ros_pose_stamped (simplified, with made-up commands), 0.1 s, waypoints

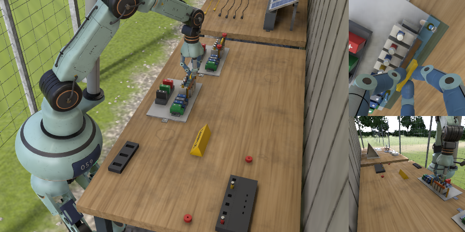R 187 511 109, 3 0 -100, 95 31 3, 9, tips 0 -9 147, 12 8 147, -11 8 147. Base. Camera 929 -682 935, -46 65 -60, 82 57 0
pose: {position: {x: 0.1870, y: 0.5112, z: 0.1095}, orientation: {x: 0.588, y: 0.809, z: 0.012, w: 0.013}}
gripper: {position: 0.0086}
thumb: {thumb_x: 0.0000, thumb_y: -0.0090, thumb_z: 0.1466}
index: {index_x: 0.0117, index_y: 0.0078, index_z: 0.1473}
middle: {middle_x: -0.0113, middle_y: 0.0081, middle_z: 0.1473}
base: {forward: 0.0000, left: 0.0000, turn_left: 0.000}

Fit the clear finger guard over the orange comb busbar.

pose: {position: {x: 0.1870, y: 0.5111, z: 0.1065}, orientation: {x: 0.588, y: 0.809, z: 0.012, w: 0.012}}
gripper: {position: 0.0000}
thumb: {thumb_x: 0.0000, thumb_y: 0.0031, thumb_z: 0.1402}
index: {index_x: 0.0070, index_y: 0.0002, index_z: 0.1440}
middle: {middle_x: -0.0068, middle_y: 0.0004, middle_z: 0.1440}
base: {forward: -0.0006, left: 0.0003, turn_left: 0.000}
